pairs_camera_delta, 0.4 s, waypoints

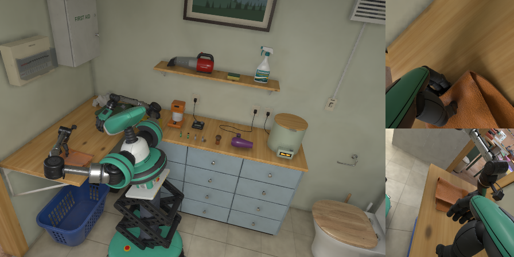R -597 0 1778, -10 85 52, -54 39 -75, 56, tips 15 12 124, 21 82 125, 4 82 125, -13 83 121, -28 85 110. L -847 181 1710, 17 87 47, 96 -3 -28, 11, tips 16 -39 121, 21 -64 124, 4 -65 124, -13 -64 122, -28 -65 109. Base. Camera 2011, 10 -85 -52

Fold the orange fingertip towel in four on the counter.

R: position x=+0 y=+0 z=+0 grip=+1 thumb thumb_x=+0 thumb_y=-1 thumb_z=+0 index index_x=+0 index_y=+0 index_z=+0 middle middle_x=+0 middle_y=+0 middle_z=+0 ring ring_x=+0 ring_y=+0 ring_z=+0 little little_x=+0 little_y=+0 little_z=+0 | L: position x=+4 y=+4 z=+1 rotation rx=-0.1 ry=+0.1 rz=+0.0 grip=-11 thumb thumb_x=+1 thumb_y=-15 thumb_z=-5 index index_x=+0 index_y=+11 index_z=-3 middle middle_x=+0 middle_y=+6 middle_z=-2 ring ring_x=+0 ring_y=+4 ring_z=+0 little little_x=+0 little_y=+3 little_z=+0 | base forward=+0 left=+0 turn_left=+0.0
